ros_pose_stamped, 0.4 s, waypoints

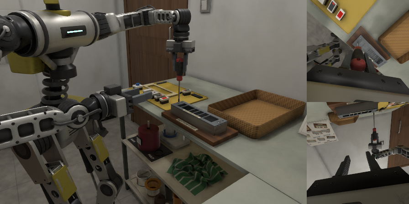R 359 -44 1029, 46 89 -1, -89 46 -5, 48. L 383 313 1024, 0 0 -100, 100 -9 0, 33. Base. Camera 611 -598 1246, -34 86 -37, 93 36 -2
right_pose: {position: {x: 0.3588, y: -0.0443, z: 1.0286}, orientation: {x: -0.386, y: 0.596, z: 0.351, w: 0.611}}
right_gripper: {position: 0.0482}
left_pose: {position: {x: 0.3826, y: 0.3125, z: 1.0240}, orientation: {x: -0.738, y: -0.675, z: 0.003, w: 0.000}}
left_gripper: {position: 0.0326}
base: {forward: 0.0000, left: 0.0000, turn_left: 0.000}

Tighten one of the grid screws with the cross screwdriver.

right_pose: {position: {x: 0.3590, y: -0.0443, z: 1.0284}, orientation: {x: -0.385, y: 0.596, z: 0.351, w: 0.611}}
left_pose: {position: {x: 0.3826, y: 0.3125, z: 1.0167}, orientation: {x: -0.583, y: -0.813, z: 0.003, w: 0.001}}
left_gripper: {position: 0.0000}
base: {forward: 0.0003, left: 0.0000, turn_left: 0.000}
